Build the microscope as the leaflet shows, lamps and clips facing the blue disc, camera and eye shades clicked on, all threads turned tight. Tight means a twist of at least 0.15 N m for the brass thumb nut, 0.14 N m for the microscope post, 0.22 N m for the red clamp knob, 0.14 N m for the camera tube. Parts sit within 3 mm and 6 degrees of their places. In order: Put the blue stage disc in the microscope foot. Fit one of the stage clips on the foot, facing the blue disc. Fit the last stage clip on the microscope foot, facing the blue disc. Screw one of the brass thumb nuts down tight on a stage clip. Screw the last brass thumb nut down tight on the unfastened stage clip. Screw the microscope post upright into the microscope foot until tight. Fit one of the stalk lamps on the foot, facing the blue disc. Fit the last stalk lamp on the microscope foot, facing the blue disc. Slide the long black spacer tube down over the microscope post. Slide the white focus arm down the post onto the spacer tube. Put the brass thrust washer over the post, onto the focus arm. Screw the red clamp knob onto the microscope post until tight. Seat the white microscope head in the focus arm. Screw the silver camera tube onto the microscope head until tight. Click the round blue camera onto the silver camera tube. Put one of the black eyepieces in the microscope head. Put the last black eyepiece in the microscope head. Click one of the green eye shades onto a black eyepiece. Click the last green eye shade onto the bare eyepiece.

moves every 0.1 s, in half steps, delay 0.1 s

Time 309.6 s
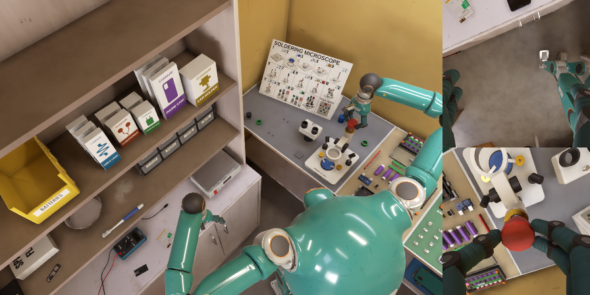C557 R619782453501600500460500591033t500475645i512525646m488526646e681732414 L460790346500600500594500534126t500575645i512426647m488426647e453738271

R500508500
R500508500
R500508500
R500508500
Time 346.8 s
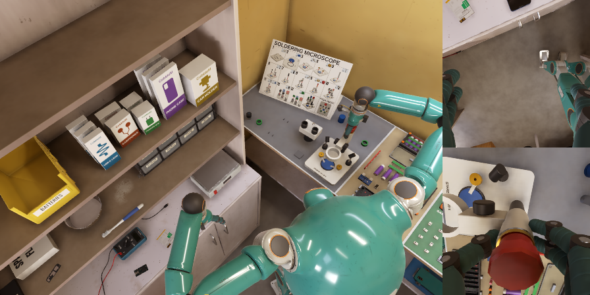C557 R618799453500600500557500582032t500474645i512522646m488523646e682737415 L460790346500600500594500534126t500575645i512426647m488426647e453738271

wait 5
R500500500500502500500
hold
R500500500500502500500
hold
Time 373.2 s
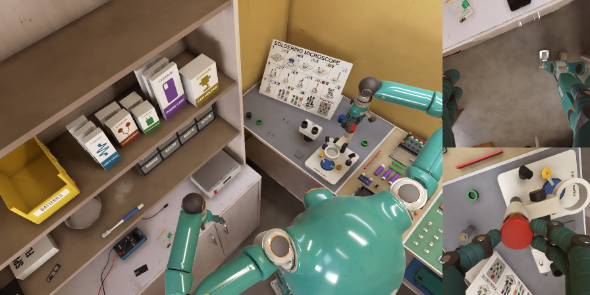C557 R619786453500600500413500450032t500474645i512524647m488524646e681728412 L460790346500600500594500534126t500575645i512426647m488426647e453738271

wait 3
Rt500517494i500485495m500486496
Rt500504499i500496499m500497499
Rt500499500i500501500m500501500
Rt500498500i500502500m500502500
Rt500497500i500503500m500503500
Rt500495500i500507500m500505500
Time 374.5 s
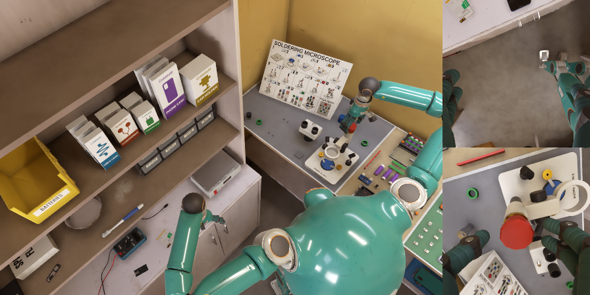C557 R619786453500600500415500447070t500456645i512543647m488542647e681728412 L460790346500600500594500534126t500575645i512426647m488426647e453738271

Ri500513499m500514499
hold
Rm500503500
hold
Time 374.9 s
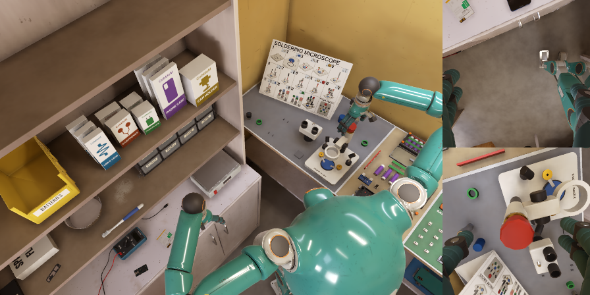C557 R619786453500600500415500447104t500439646i512560647m488559646e681728412 L460790346500600500594500534126t500575645i512426647m488426647e453738271

hold
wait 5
R498494502
R496478504500498500500
R485464508500490500500
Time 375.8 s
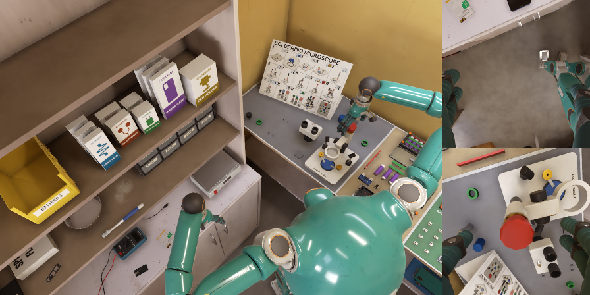C557 R619786453500600500415500447105t500439645i512560646m488561646e681728413 L460790346500600500594500534126t500575645i512426647m488426647e453738271

R463464522500466500500
R448474535500444500500
R442488538500432500500
R442502538502424500500
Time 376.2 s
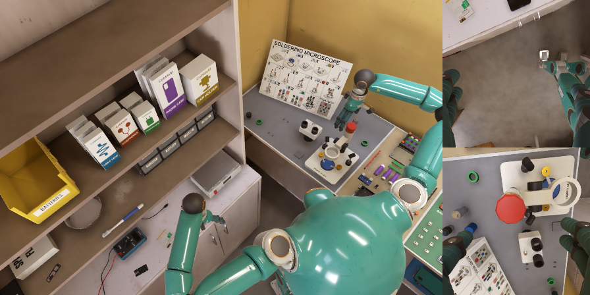C557 R612779457500600500430500429105t500439645i512560646m488561646e674726417 L460790346500600500594500534126t500575645i512426647m488426647e453738271

R446520534502422502500e448510533
R450530531502422502500
R457536527502422500500
R459544526502422500500
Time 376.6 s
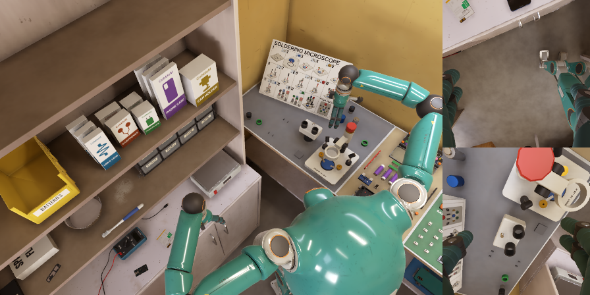C557 R600782465500600500479500402105t500439645i512560646m488561646e662729425 L460790346500600500594500534126t500575645i512426647m488426647e453738271

R461550526502422502500
R463552524500422502500
R463554524502426500500
R463554522502436500500
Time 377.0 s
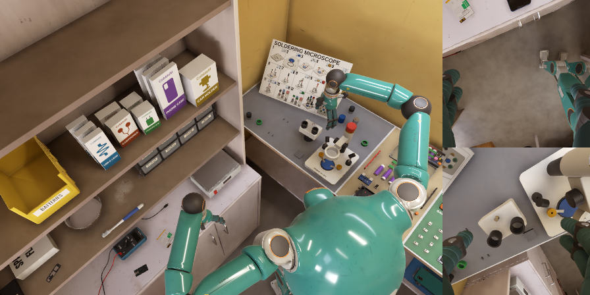C557 R592792471500600499537500407105t500439645i512560646m488561646e654736430 L460790346500600500594500534126t500575645i512426647m488426647e453738271

R470546519502450500500
R481532512502468500500
R491514507500486502500
R498504502500496502500
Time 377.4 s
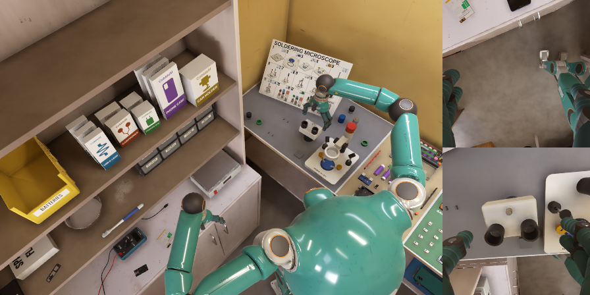C557 R585802475500600500569500427105t500439645i512560646m488561646e647742433 L460790346500600500594500534126t500575645i512426647m488426647e453738271

hold
hold
R496520502500496500500
R492542501500492498500
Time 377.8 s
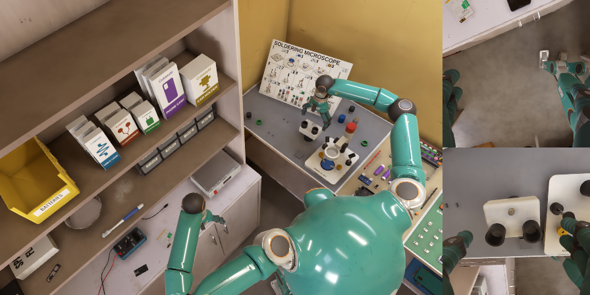C557 R585802475500600500570500429105t500439645i512560646m488561646e646742433 L460790346500600500594500534126t500575645i512426647m488426647e453738271

R494558501500492498500
R496560504e494522503
R498556500500498500500
R498542500
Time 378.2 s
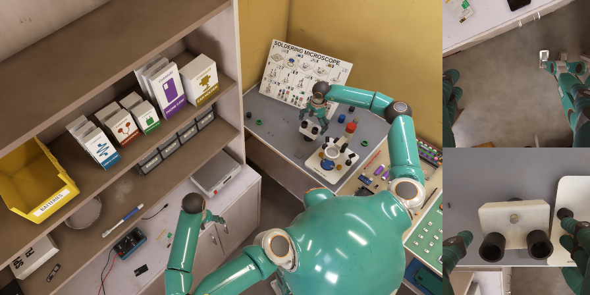C557 R584813476501600500573500432105t500439645i512560646m488561646e644747434 L460790346500600500594500534126t500575645i512426647m488426647e453738271

R500524500
hold
hold
hold
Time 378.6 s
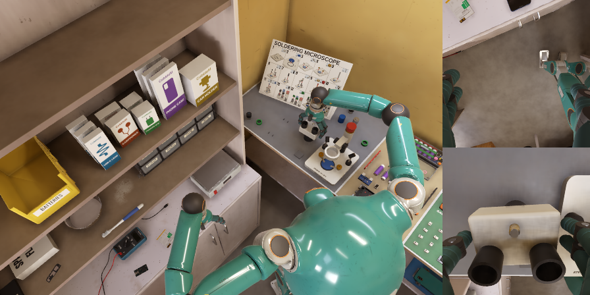C557 R584819476501600500574500433105t500439645i512560646m488561646e644750435 L460790346500600500594500534126t500575645i512426647m488426647e453738271

hold
Rt500507500i500495500m500495500
hold
Rt500505500i500494500m500495500
Ri500494500m500494500
Ri500494500m500494500
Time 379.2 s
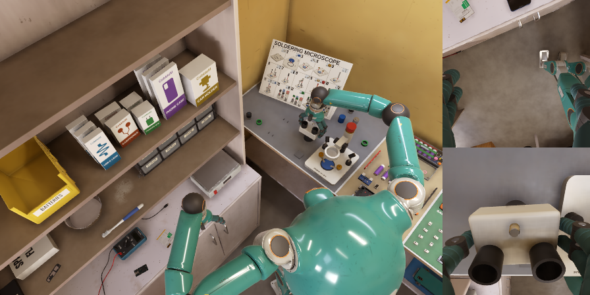C557 R584819476500600500574500433094t500445645i512554646m488556646e644750435 L460790346500600500594500534126t500575645i512426647m488426647e453738271

Rt500501500i500494500m500494500
Rt500503500i500499500m500499500
Rt500500501i500498500m500499500
Rt500513501i500489501m500489501
Rt500526499i500478500m500478500
Rt500535495i500471498m500471498
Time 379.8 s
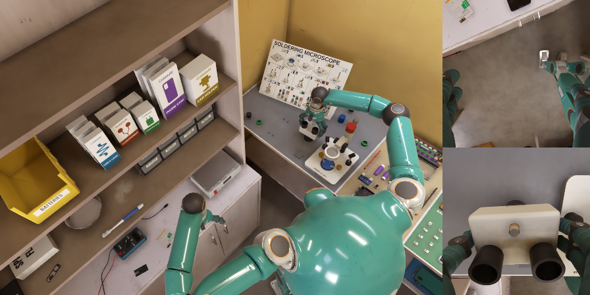C557 R584819476500600500574500433088t500446646i512551646m488552646e644750435 L460790346500600500594500534126t500575645i512426647m488426647e453738271

hold
R500490500t500536494i500471496m500471496
R500470500500498502500m500471497
R498438500
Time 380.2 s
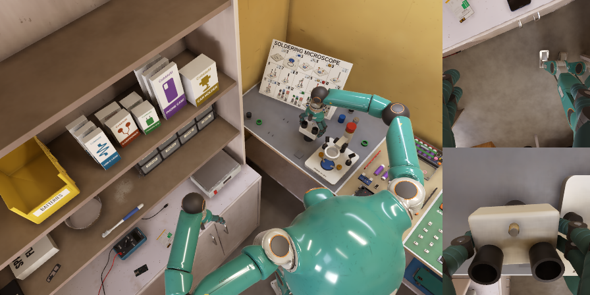C557 R584818476501600500574499433085t500447646i512550647m488550647e644749435 L460790346500600500594500534126t500575645i512426647m488426647e453738271

R500412496
R506398485
R511396469500502500500
R517400452
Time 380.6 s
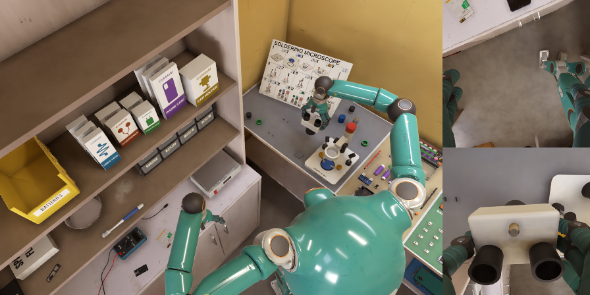C557 R584800474499600500574501433085t500447646i512550647m488550647e646742433 L460790346500600500594500534126t500575645i512426647m488426647e453738271

R525410434500504500500
R531416423
R531422415498504500500e552454467
R534430409498506500500
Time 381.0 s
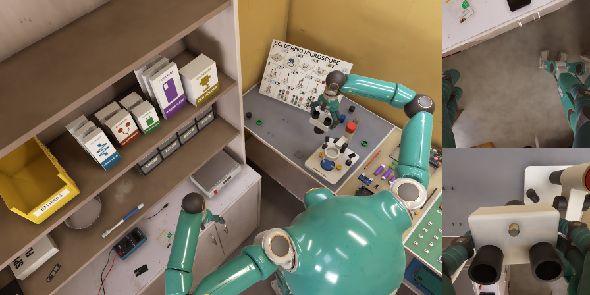C557 R590781459499600501572501431085t500447646i512550647m488550647e656732428 L460790346500600500594500534126t500575645i512426647m488426647e453738271

R536436407
R533456415498504498500
R528482429
R518514450
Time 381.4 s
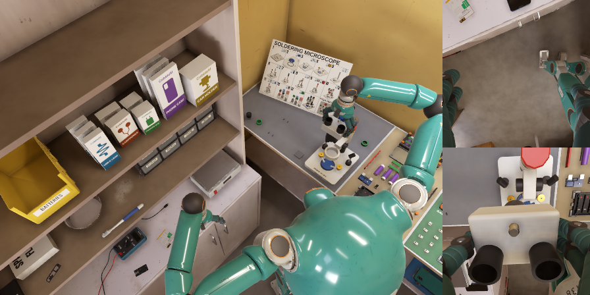C557 R597770440500600501570501429085t500447646i512550647m488550647e667725421 L460790346500600500594500534126t500575645i512426647m488426647e453738271

R509544471
R503556488
R500550496
R500532498
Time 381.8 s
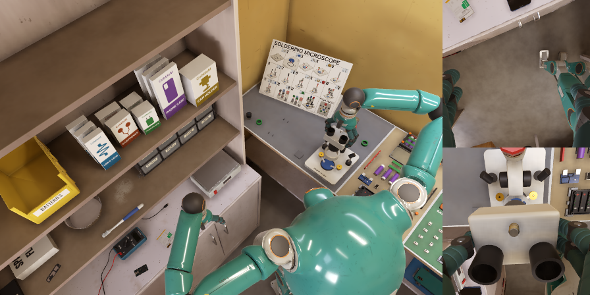C557 R599780434500600500570500429085t500447646i512550647m488550647e671727419 L460790346500600500594500534126t500575645i512426647m488426647e453738271

R500512500
hold
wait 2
R500496498
R498498496498502502500e500496498
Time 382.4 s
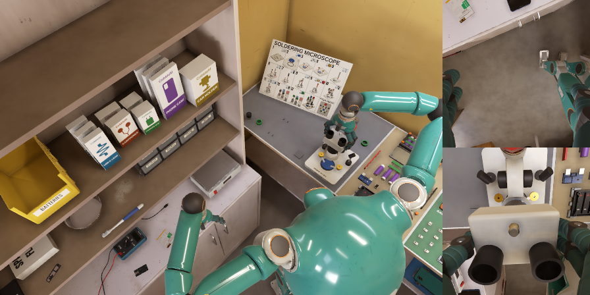C557 R599783434500600500570500429085t500447646i512550647m488550647e672729420 L460790346500600500594500534126t500575645i512426647m488426647e453738271

R498500498496504502500e500496498
R498504500e500498500
R498506498
R500508498
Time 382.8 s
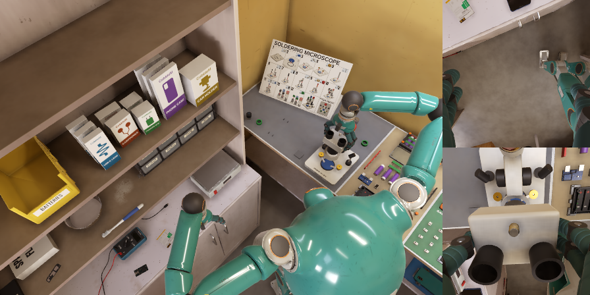C557 R599784434499600498569499427085t500447646i512550647m488550647e672728420 L460790346500600500594500534126t500575645i512426647m488426647e453738271

R500504500
R500506500
R500506500
R500506500
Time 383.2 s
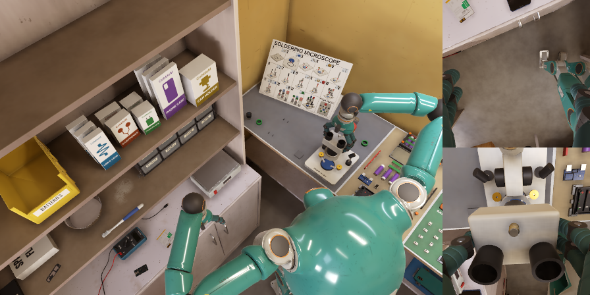C557 R599787434499600498569499427085t500447646i512550647m488550647e672729420 L460790346500600500594500534126t500575645i512426647m488426647e453738271

R500506498
R500506498
R500504500
R500504500
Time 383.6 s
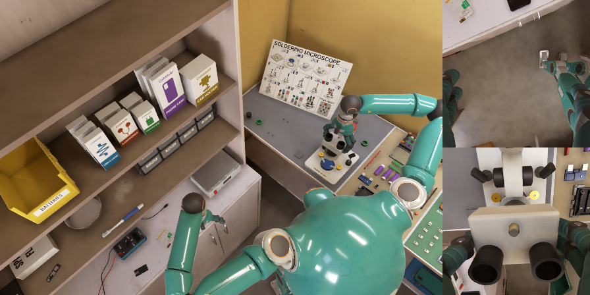C557 R599789434499600498569499427085t500447646i512550647m488550647e672730420 L460790346500600500594500534126t500575645i512426647m488426647e453738271

R500504500
hold
hold
hold
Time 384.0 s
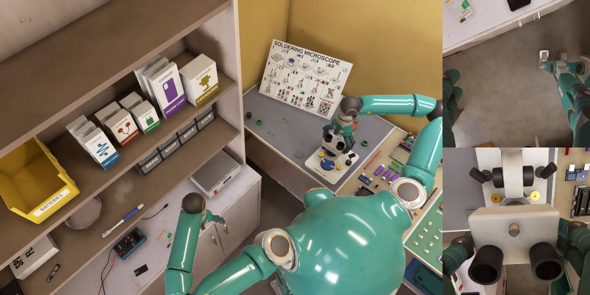C557 R599790434499600498569499427085t500447646i512550647m488550647e672731420 L460790346500600500594500534126t500575645i512426647m488426647e453738271

R500512500
R500528500
R500538498
R500538498
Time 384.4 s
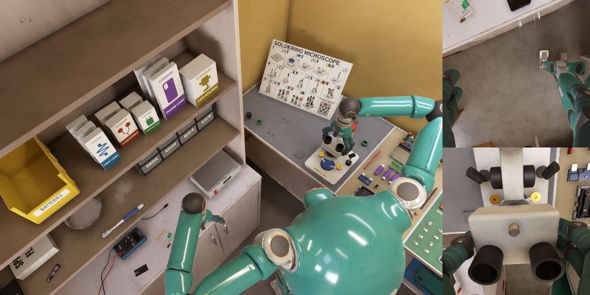C557 R599795434500600498569499427085t500447646i512550647m488550647e672732421 L460790346500600500594500534126t500575645i512426647m488426647e453738271

R500530498
R500518500
R500510500
R500506500
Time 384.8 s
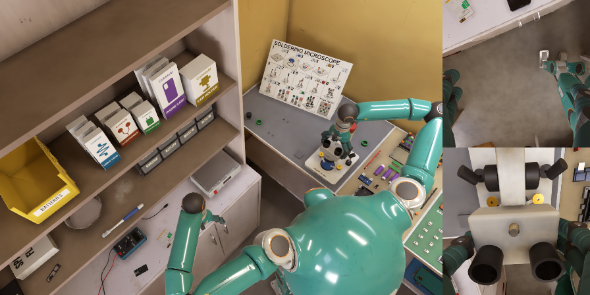C557 R599801434499600498569499427085t500447646i512550647m488550647e672735422 L460790346500600500594500534126t500575645i512426647m488426647e453738271

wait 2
R500502500
R500504500
R500506500
R500508500
R500510500
R500496500500500500500
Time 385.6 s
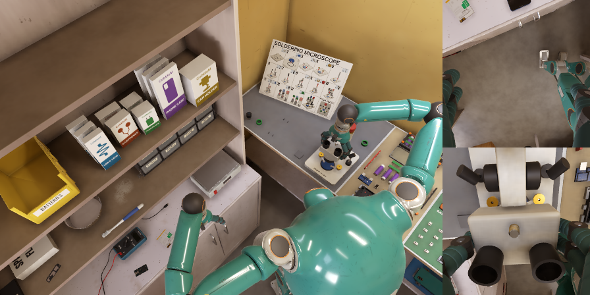C557 R599802434499600499569500427085t500447645i512550646m488550647e672736422 L460790346500600500594500534126t500575645i512426647m488426647e453738271

hold
R500498500
hold
hold
hold
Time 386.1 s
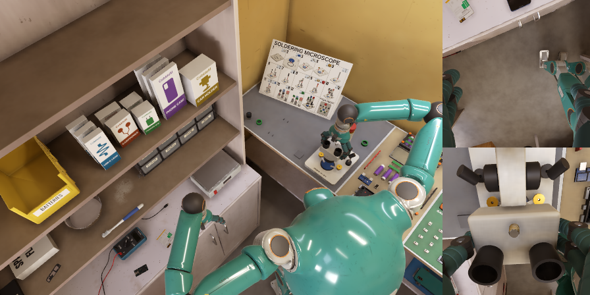C557 R599802434499600499569500427085t500447645i512550646m488550647e672736422 L460790346500600500594500534126t500575645i512426647m488426647e453738271

R500502500t500529497i500476498m500477498
Rt500511500i500491500m500491500
Rt500499500i500501500m500501500
R500502500t500498500i500502500m500502500
Rt500498500i500503500m500503500
Rt500497500i500504500m500504500
